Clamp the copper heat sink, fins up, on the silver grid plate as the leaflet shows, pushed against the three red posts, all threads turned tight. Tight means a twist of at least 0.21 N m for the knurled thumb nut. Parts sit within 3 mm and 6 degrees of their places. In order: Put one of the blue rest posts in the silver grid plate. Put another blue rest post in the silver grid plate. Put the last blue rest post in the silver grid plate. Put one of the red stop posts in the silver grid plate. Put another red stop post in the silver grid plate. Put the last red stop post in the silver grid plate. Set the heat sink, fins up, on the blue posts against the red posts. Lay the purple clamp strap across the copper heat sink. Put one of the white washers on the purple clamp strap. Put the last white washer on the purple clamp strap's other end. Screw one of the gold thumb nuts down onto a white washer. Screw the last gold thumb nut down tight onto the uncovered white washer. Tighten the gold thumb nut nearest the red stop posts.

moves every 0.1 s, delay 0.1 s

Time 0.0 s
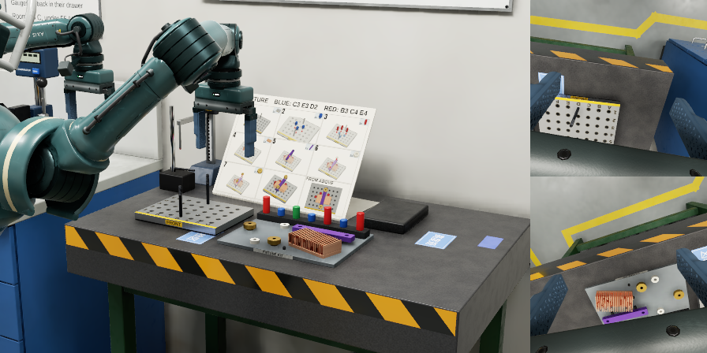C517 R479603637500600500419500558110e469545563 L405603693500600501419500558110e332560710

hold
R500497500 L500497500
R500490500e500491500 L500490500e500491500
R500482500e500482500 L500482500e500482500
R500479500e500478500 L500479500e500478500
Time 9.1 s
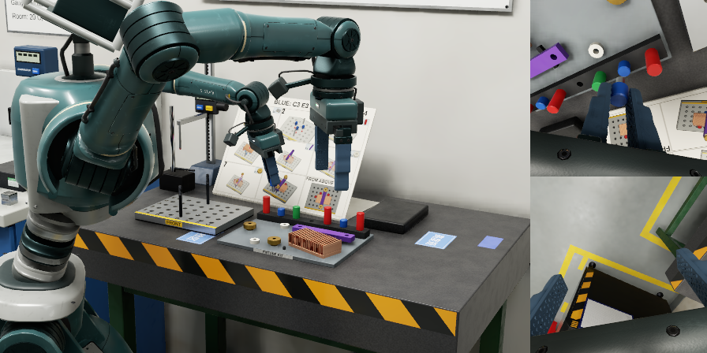C517 R524593555499600500483500599110e464535510 L504643721524597508468500595017e423583748

L446509516500491500500
L446510516500492501500
L448512516500493501500
L452515515500493500500
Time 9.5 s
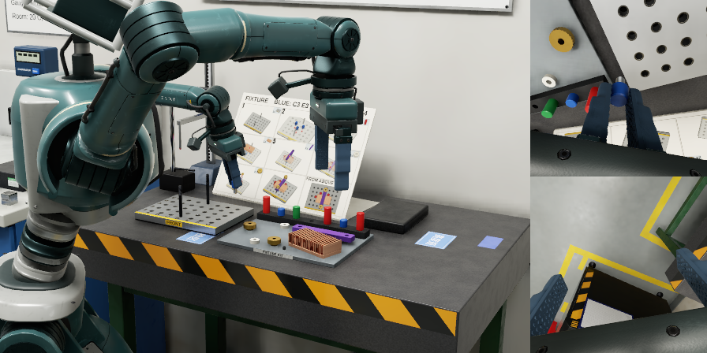C517 R524593555499600500483500599110e464535510 L481647728523597511457500590017e398589747

L466518510500495500500e463510484
L481520505500497501500
L492514503
L497506501
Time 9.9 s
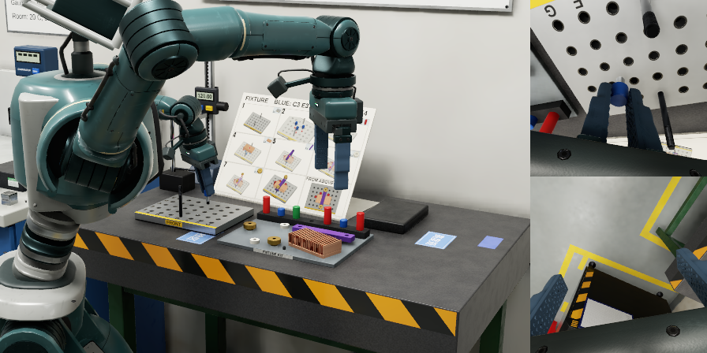C517 R524593555500600500483500599110e464534509 L466654733521597512450500587017e381593741

hold
hold
L499505500
L497510501
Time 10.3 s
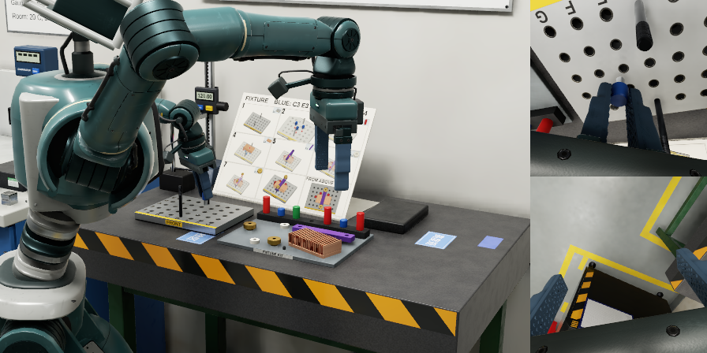C517 R524593555499600500483500599110e464535509 L465656733521597512450500586017e380593741

L498510501
L499507500
L500506499
L500506500
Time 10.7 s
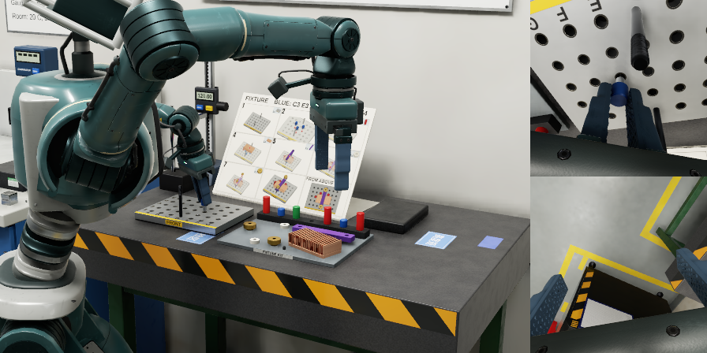C517 R524593555499600500483500599110e464535509 L464660734521597512450500586017e380592741

L500507500
L500507500
L501508500
L500507500
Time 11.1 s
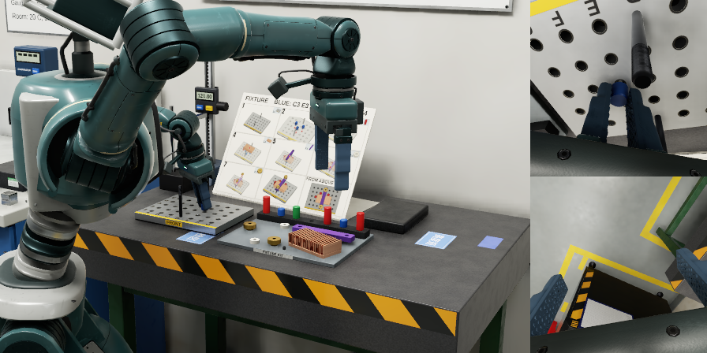C517 R524593555499600500483500599110e464535509 L464663734521597512450500587017e381592741

L500504500
L500502500
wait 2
L500502500499500500510
hold
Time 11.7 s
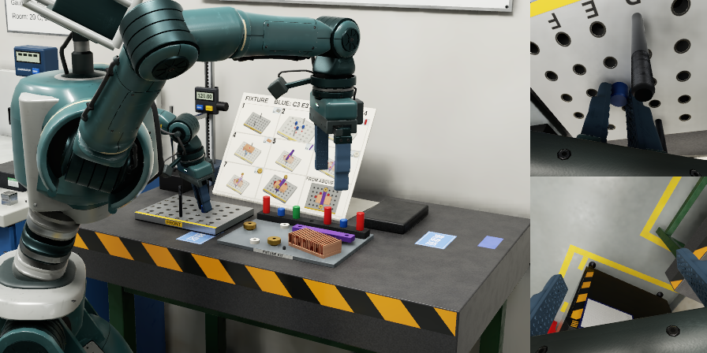C517 R524593555499600500483500599110e464535509 L464664734521597513450500587017e382592742

L500501500500500500500
hold
L501493499
L502481500
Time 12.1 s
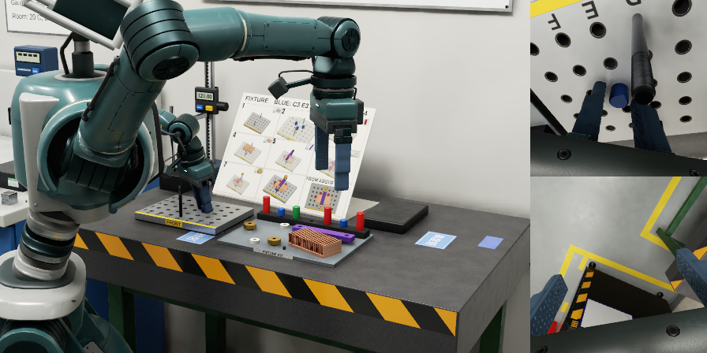C517 R524593555499600500483500599110e464535509 L464664734521597512450500587027e382592742

L510472498499501502500e506502504
L523469495498504504500
L536472492497505506500
L544478491496505506500
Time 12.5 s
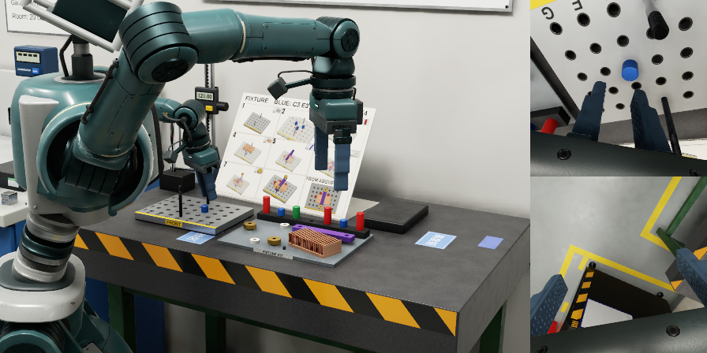C517 R524593555499600500483500599110e464536510 L469654732519598510452500588027e386592744

L548485491497506506500
L549488491497506506500
L550491490497505506500e562483501
L549494490497505506500e563482495
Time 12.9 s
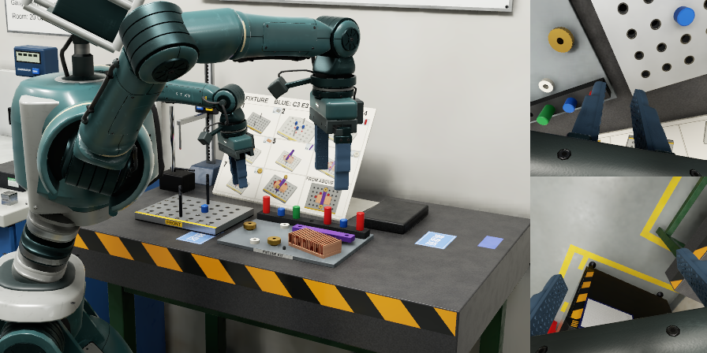C517 R524593555500600500483500599110e464535510 L489646728510599504459500591027e412586749

L546502491498505506500
L539516492498504505500
L527526495499503503500
L512528498
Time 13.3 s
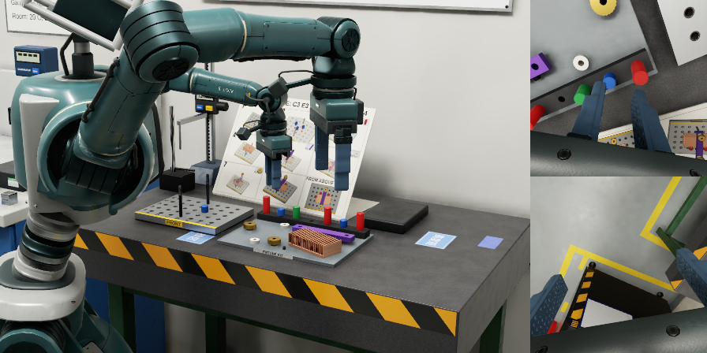C517 R524593555499600500483500599110e464535510 L509648724501600500466500594027e437581745

L502521500
L499510501
hold
L500500500
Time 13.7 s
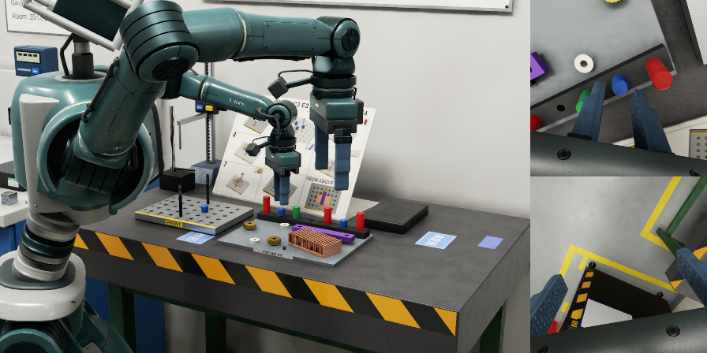C517 R524593555499600500483500599110e464535510 L512656723500600500467500594027e441584744

hold
L500503500
L500508501
L500511501
L500512501
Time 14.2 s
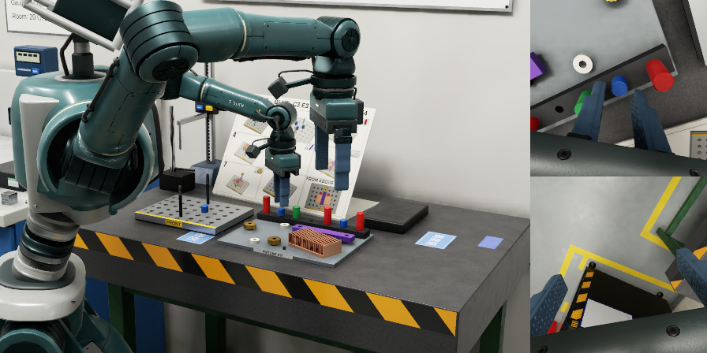C517 R524593555499600500483500599110e464535510 L512658724500600500467500594027e441584744

L500511500
L500509500
L500506500
hold
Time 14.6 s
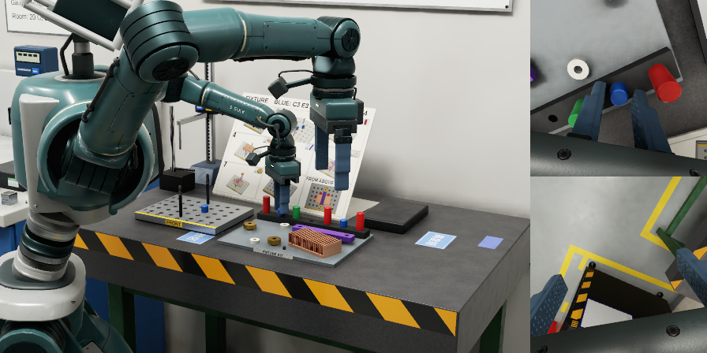C517 R524593555499600500483500599110e464535510 L512663724500600500467500594027e442586743

hold
hold
L500500500500500500473
hold
hold
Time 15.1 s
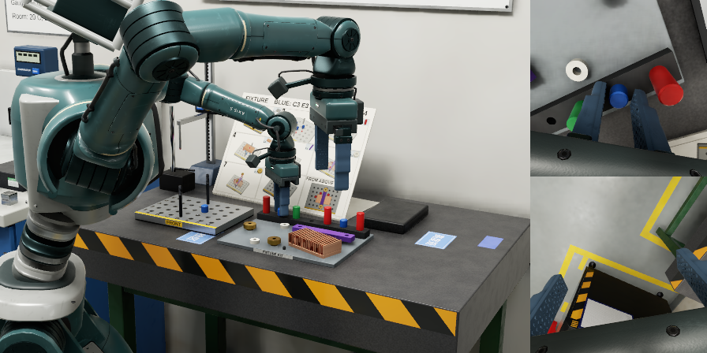C517 R524593555499600500483500599110e464535510 L512663724500600500467500594022e442586743

hold
hold
hold
L500492500
L500478500
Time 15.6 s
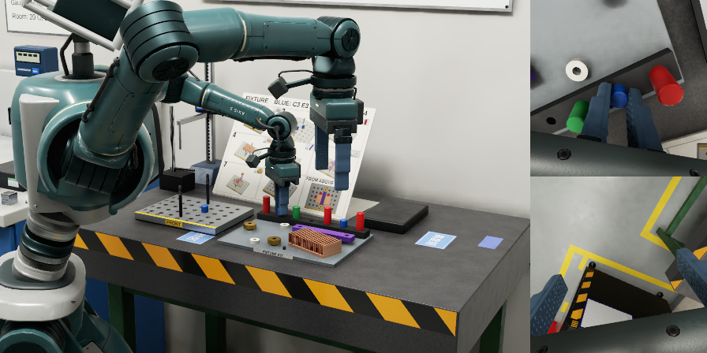C517 R524593555499600500483500599110e464535510 L512662724500600500467500594017e442585743

L497465501
L491455502e486486504
L479460505e474488507
L462476510
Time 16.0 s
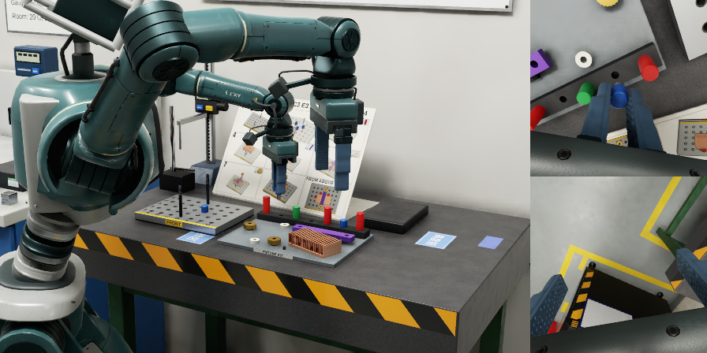C517 R524593555499600500483500599110e464535510 L509647724501600500467500594017e438582744

L450492514
L446501515
L446505515
L446507514
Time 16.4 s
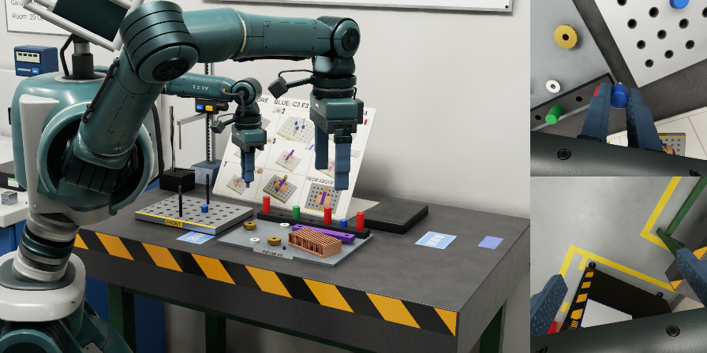C517 R524593555499600500483500599110e464535510 L488644730501600500467500594017e418584749

L446508514
L447508514500499500500
L449512514e446518482
L451518513e450517479
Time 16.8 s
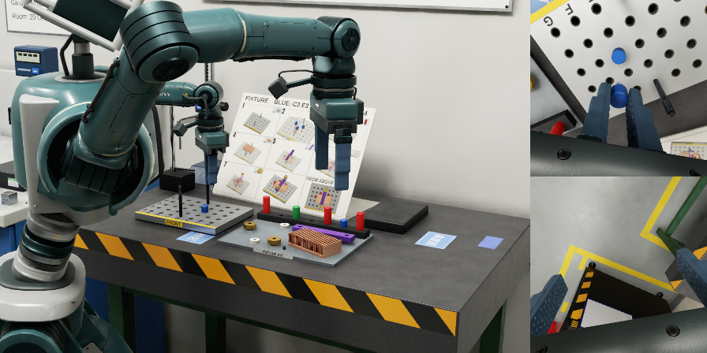C517 R524593555499600500483500599110e464535510 L465647737501600500466500594017e393590746

L462523510
L477525507
L490520503
L497510501
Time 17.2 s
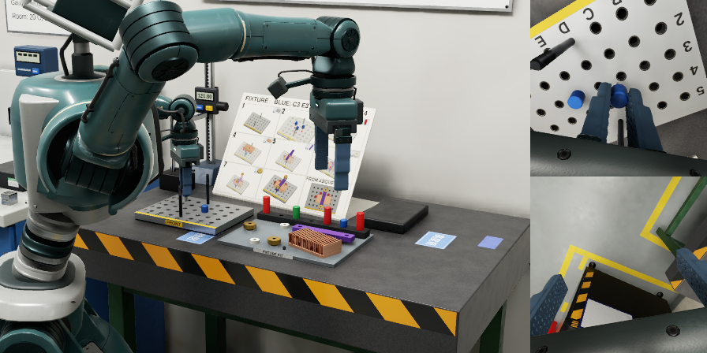C517 R524593555499600500483500599110e464535510 L451657741500600500466500594017e376595739

hold
hold
L500503500
L500506500
L500507500
